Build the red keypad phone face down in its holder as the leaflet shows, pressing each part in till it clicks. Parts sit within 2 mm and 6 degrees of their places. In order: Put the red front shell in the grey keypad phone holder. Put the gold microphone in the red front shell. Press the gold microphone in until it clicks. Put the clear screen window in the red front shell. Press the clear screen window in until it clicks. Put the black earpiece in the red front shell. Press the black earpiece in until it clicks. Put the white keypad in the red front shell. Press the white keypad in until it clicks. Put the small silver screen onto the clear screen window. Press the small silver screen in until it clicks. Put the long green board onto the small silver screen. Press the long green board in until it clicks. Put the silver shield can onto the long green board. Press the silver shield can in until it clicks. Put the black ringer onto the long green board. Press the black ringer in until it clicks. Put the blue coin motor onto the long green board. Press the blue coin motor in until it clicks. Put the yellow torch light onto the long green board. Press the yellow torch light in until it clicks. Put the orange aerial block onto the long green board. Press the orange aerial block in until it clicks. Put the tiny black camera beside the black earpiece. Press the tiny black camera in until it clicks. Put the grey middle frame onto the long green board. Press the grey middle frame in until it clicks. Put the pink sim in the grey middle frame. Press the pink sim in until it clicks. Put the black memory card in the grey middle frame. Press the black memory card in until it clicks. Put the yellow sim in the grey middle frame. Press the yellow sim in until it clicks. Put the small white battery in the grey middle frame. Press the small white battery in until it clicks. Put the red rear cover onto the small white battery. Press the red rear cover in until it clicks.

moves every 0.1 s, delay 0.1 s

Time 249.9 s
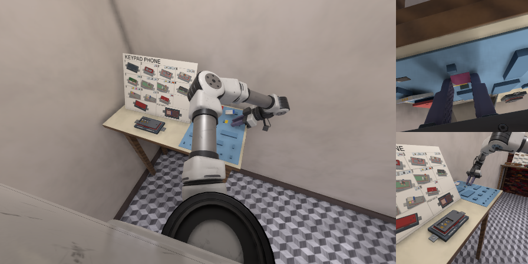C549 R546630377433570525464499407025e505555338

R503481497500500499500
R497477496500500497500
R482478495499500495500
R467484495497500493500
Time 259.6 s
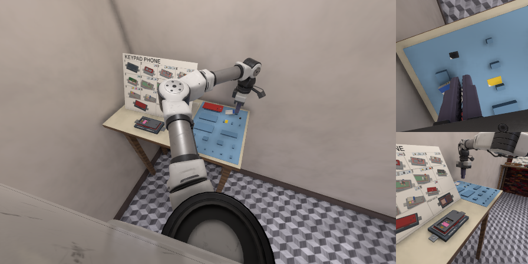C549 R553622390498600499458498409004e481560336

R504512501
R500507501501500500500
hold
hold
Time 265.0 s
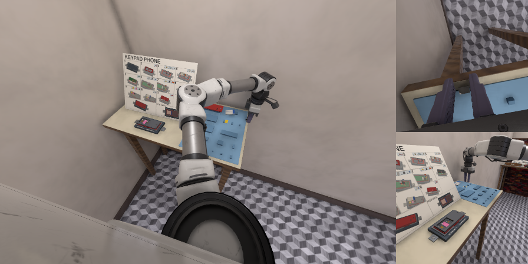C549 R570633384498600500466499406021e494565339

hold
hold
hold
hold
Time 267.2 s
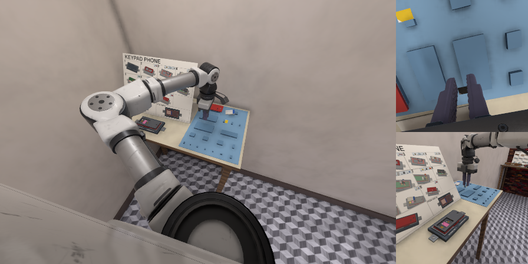C549 R506619375499600500466499406015e442556312

R441500496
R441500498
R441501500
R441500501
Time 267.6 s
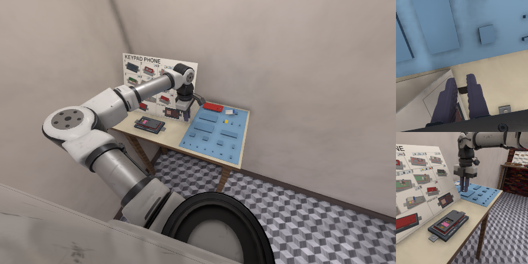C549 R482619373500600499466499406015e431557300

R442500501
R441500501
R441500502
R443501502
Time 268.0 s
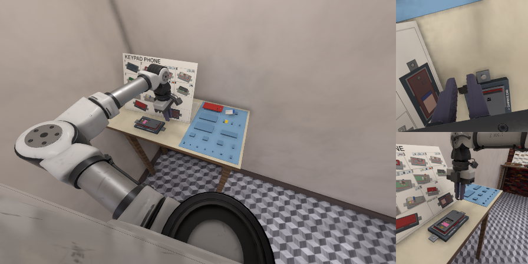C549 R459619374500600499466499406015e425559290

R448502502
R459508501
R472513501
R486515501
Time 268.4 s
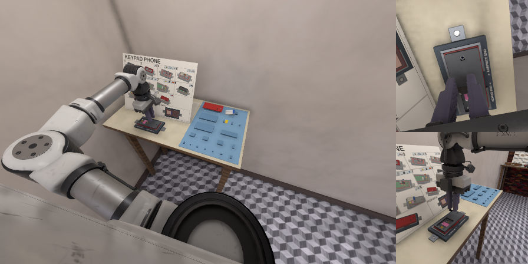C549 R438621374500600499466499406015e422561286

R495512501
R499507500
hold
hold
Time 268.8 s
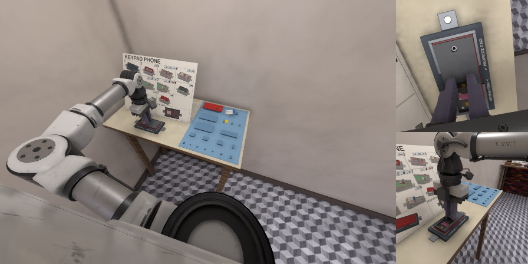C549 R434626374500600499466499406015e422563285

hold
R500501500
R499503500
R499504500
R500503501
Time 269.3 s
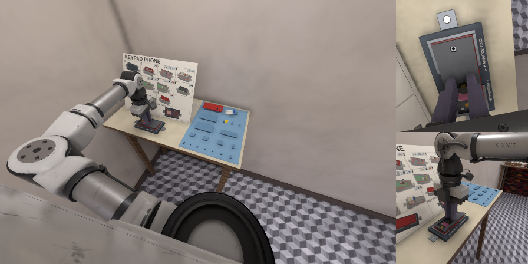C549 R434626374500600499466499406015e422564285

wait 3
R500500500500500500504
hold
R500499500
R500496500
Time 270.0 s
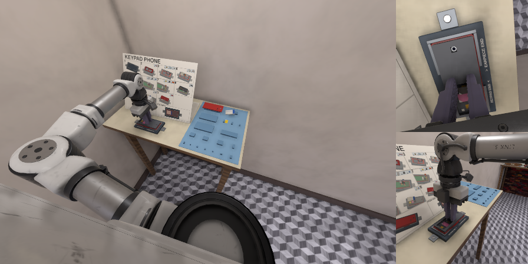C549 R434627375500600499466499406015e422564286

R498495500
R494497502
R491499503
R491500503
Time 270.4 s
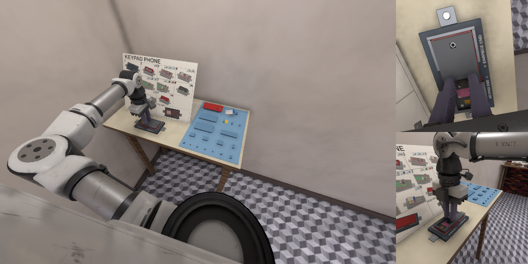C549 R433626375500600499466499406019e422563286

R493500502
hold
hold
hold
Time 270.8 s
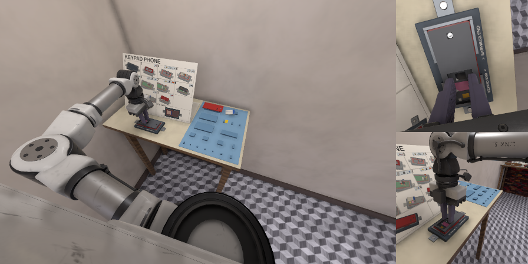C549 R430626376500600499466499406019e422564286

R500500500500500500481
hold
hold
hold
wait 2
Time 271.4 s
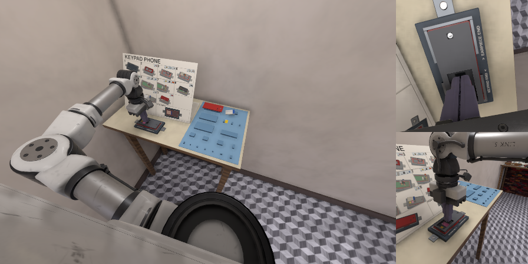C549 R430626376500600499466499406000e422564286

R500502500
R500504500
R500507500
R500508500
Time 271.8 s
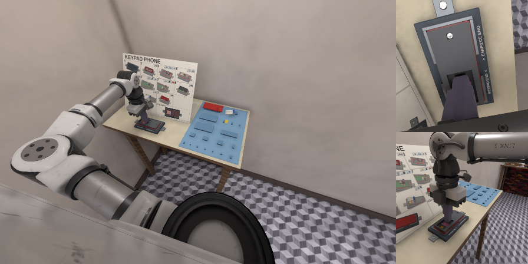C549 R430627376500600499466499406000e422564286

R500508500
R500506500
R500505500
hold
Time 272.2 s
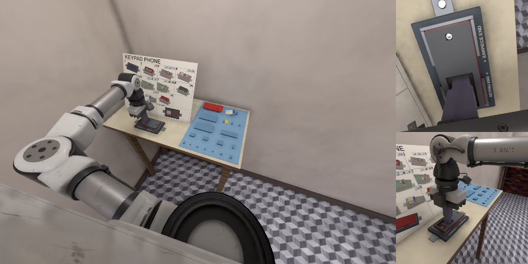C549 R430628376500600499466499406000e422565286

hold
R500499500
R501493500
R507483500
R516477499
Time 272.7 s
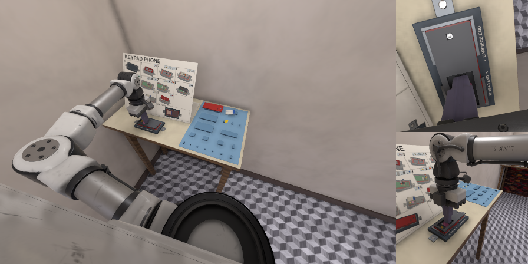C549 R431627376500600499466499406000e422565286

R531479499
R544487498
R553494497
R556498497
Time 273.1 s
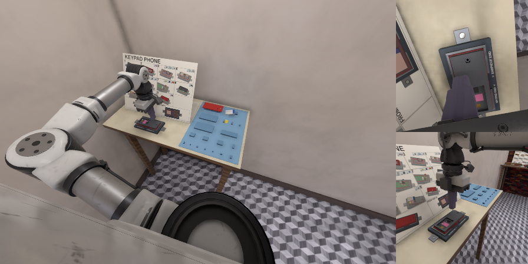C549 R444620375499600499466499406000e423560287

R557500497e508500516
R558500497
R557501497
R557500497
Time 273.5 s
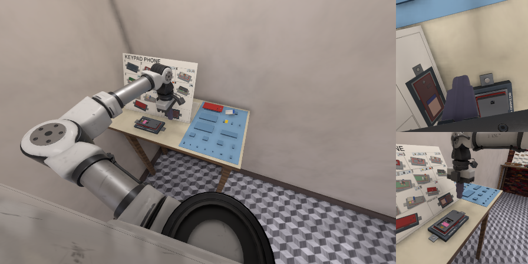C549 R467619374499600499466499406000e426559293

R557500498
R557500499
R557500500
R557500501
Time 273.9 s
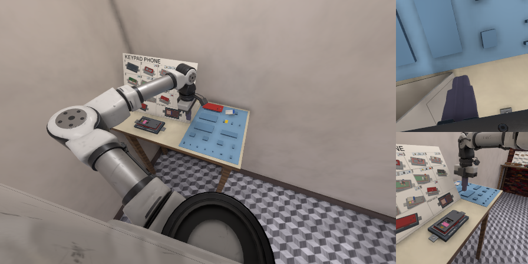C549 R490619373499600499466499406000e433558302

R557500502
R557500502
R557500503
R556500503
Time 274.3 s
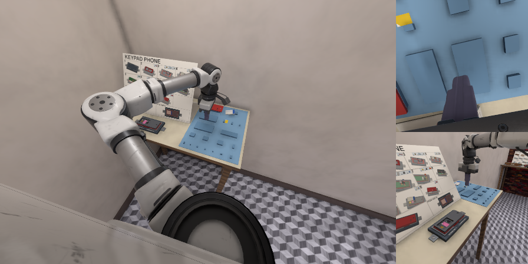C549 R513619374499600499466499406000e444557314

R553502503
R547504503
R535510503
R522516502
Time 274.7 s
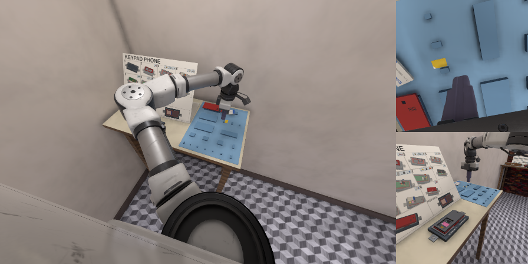C549 R533621375499600499466499406000e457557325

R510517501
R504512500
R501506500
hold
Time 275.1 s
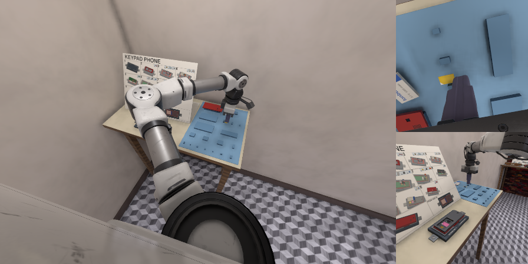C549 R538626375499600499466499406000e462560328

hold
hold
R500504500
R500509500
R500513500
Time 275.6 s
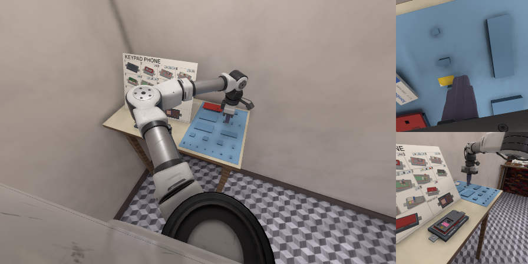C549 R538628376499600499466499406000e462560328

R500514500
R500511500
R500508500
R500504501
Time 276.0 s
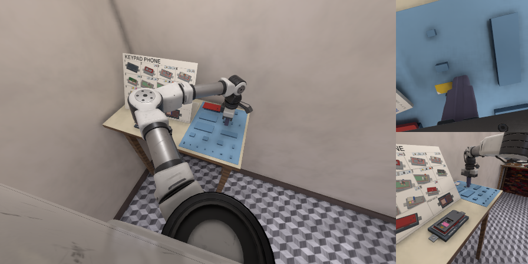C549 R538632375499600499466499406000e462563329

R501502503
R502502506
R503502509
R504502511
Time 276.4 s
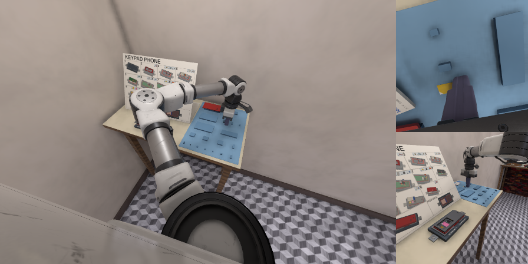C549 R538633377499600499466499406000e463563329

R504502512
R504502511
R503502509
R502502506
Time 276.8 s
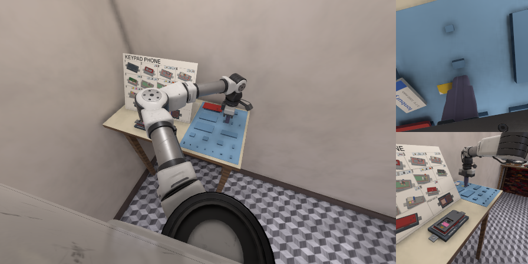C549 R540633381499600499466499406000e466564331

R502502504
hold
R501502502
hold
hold
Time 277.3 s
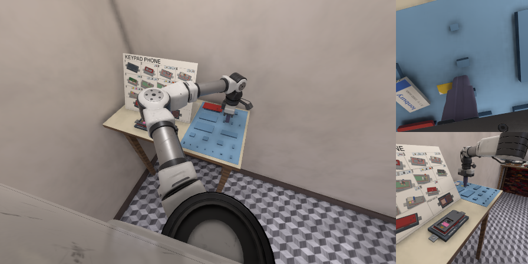C549 R540633382499600499466499406000e467564331

hold
R501497501
R500492502
R499484504
R496480507
R492485512
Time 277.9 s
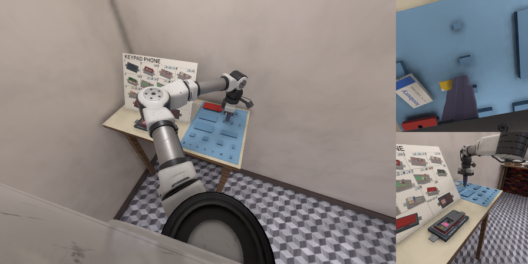C549 R540630383499600499466499406000e467562331

R489493516500500500511
R491500514
R495503509
R498503504
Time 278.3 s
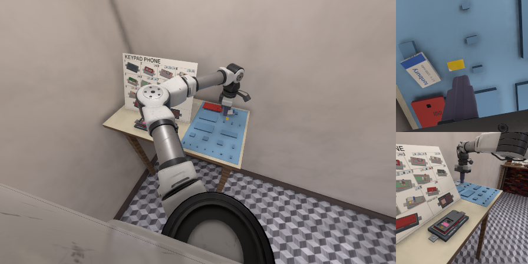C549 R536626388499600499466499406000e467561331

hold
hold
hold
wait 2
R500504500
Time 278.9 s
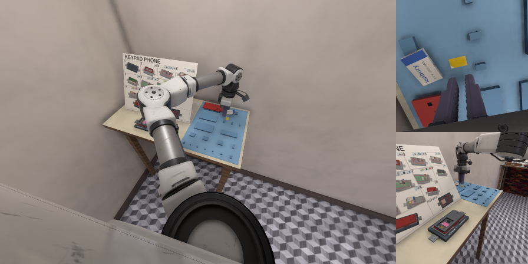C549 R536627389499600499466499406011e467562331

R500509500
R500514501
R500514501
R500512500
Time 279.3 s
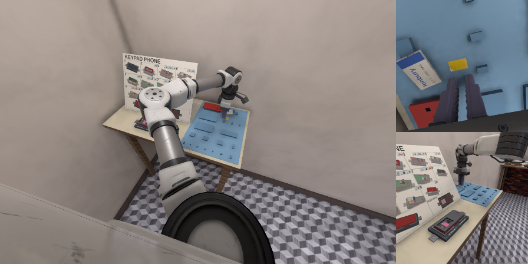C549 R536630389499600499466499406011e468563332

R500507500
R502503500
R503502499
R506502498
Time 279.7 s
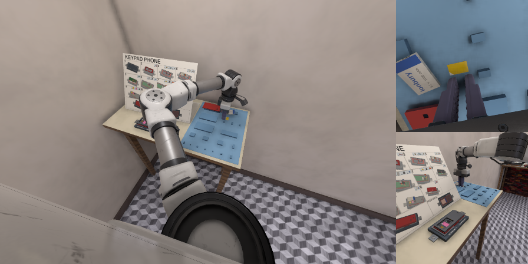C549 R536633389499600499466499406011e468565332

R509502497
R512502496
R515502494
R515502494
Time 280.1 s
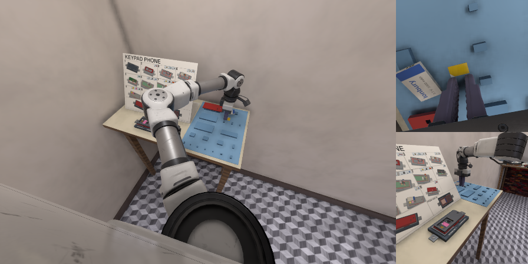C549 R539633388499600499466499406011e469565333

R516502494
R515502495
R516502494
R516502494
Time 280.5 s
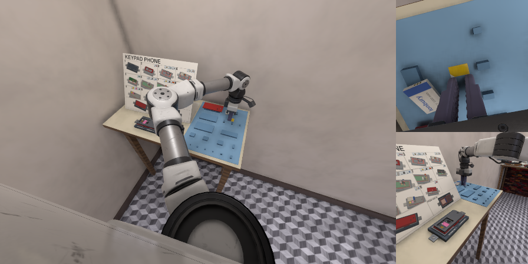C549 R545633386499600499466499406011e472565334

R514502495
R515502495
R514502495
R514502495
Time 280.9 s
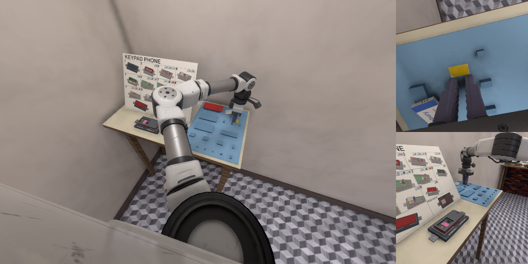C549 R551633384499600499466499406011e476565335

R514502495
R515502495
R514502495
R513502495
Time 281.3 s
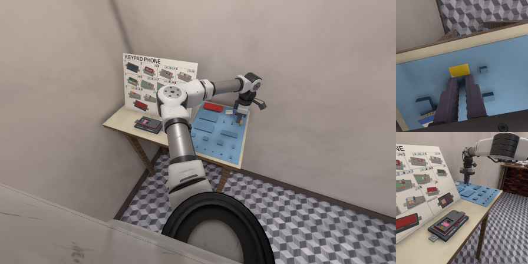C549 R556633382499600499466499406011e479565336

R511502496
R508502497
R505502499
hold
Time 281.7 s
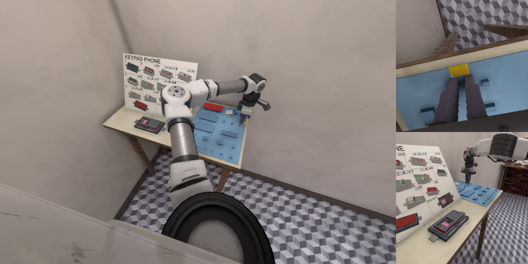C549 R560633381499600499466499406011e482565337

R502502500
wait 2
R501501500
R502501500
hold
R501500499
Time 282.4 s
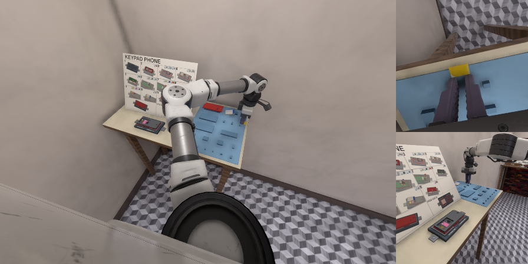C549 R560633381499600499466499406011e483565337

R500498500
R500495500500500500520
R503495499
R508497497
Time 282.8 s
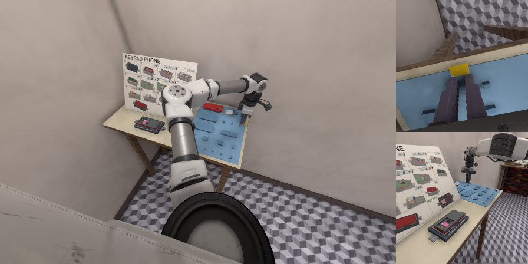C549 R561632380499600499466499406011e483564337

R513500495
R516500494
R514500495
R510500496
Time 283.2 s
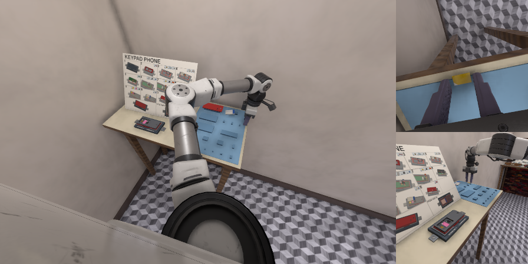C549 R565631379499600499466499406031e486564337

hold
hold
R500502500
R501505500
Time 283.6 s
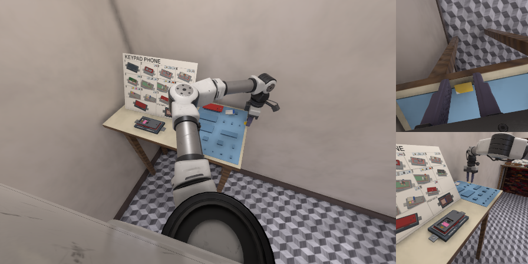C549 R568631378499600499466499406031e488564338

R501506500
R500504500
hold
hold
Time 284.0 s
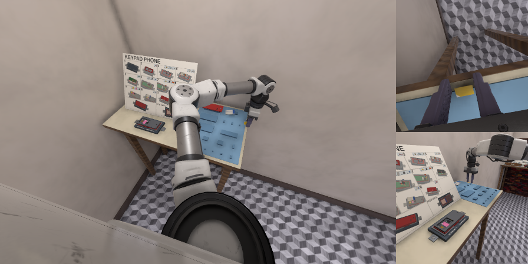C549 R568633378499600499466499406031e488565338

R500500500500500500492
hold
hold
hold
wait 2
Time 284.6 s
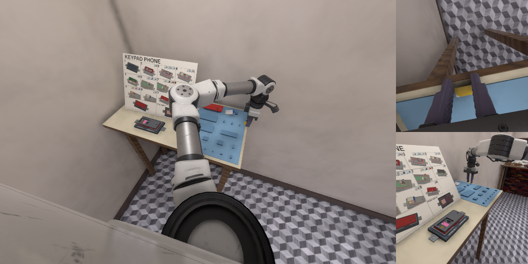C549 R568633378499600499466499406025e488565338

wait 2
R500495500
R499488500
R494478500
R487472498
R472474496
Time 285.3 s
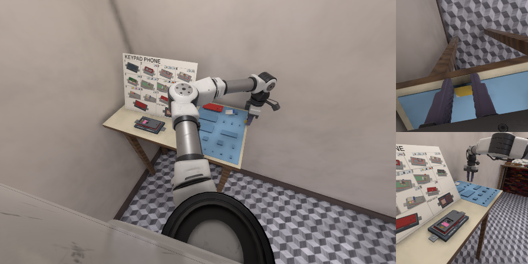C549 R567629378499600500466499406025e487562337

R458479495
R447488494
R444494493
R444499492
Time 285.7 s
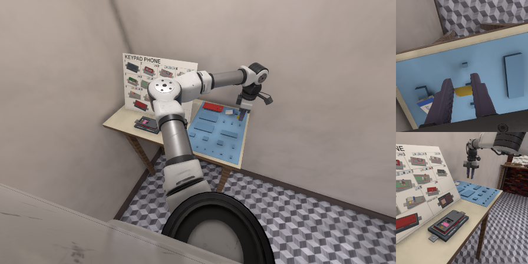C549 R552620376499600500466499406025e473557333

R443500493
R443500493
R443500493
R444500494
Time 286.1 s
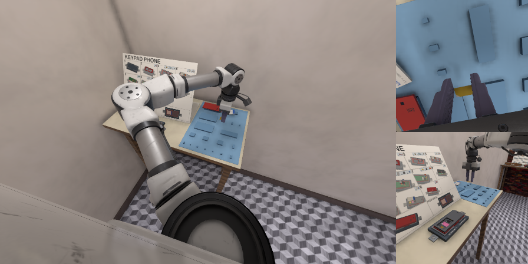C549 R529619373499600500466499406025e454556323

R443500495
R443501498
R443501500
R443500501
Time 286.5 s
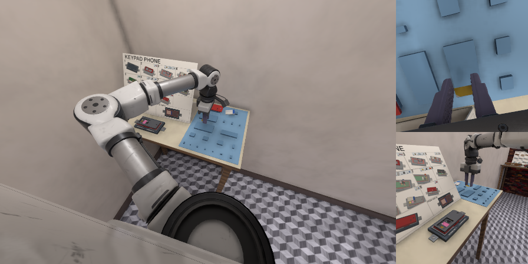C549 R506619371499600500466499406025e440557310

R443499502
R443500504
R444500505
R443500505
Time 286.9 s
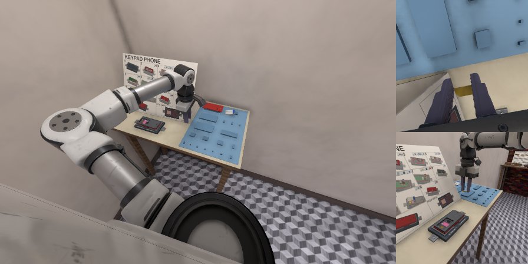C549 R483619371500600499466499406025e430558299

R443500506
R443500506
R444500506
R443500506
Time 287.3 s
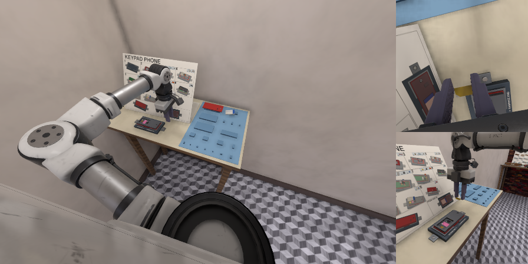C549 R460619374500600499466499406025e425559291

R444501506
R447501506
R451502505
R462507504
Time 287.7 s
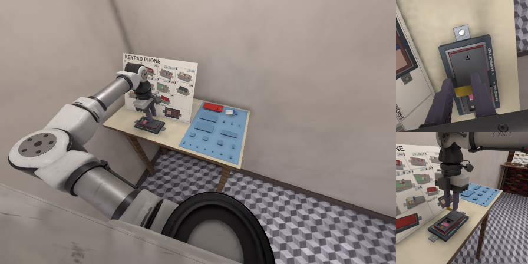C549 R438620376500600499466499406025e423561288

R474513503
R487515502
R495512501
R499507500
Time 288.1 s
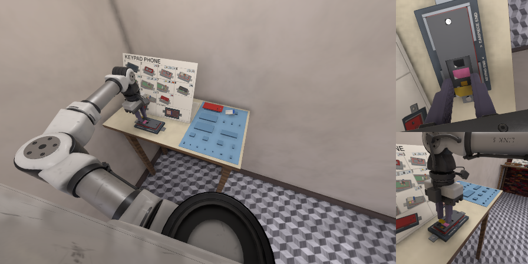C549 R426624377500600499466499406025e423564288

hold
hold
hold
R500500500500500501500
hold
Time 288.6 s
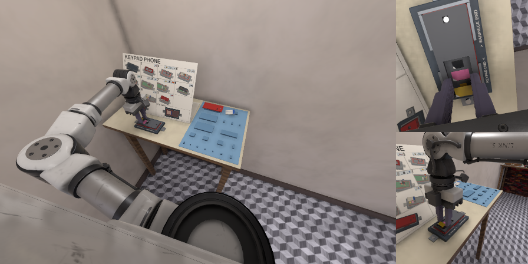C549 R426626377500600499466499406025e423565288

R501502500500500501500
R501503500
R500503500
R500502500
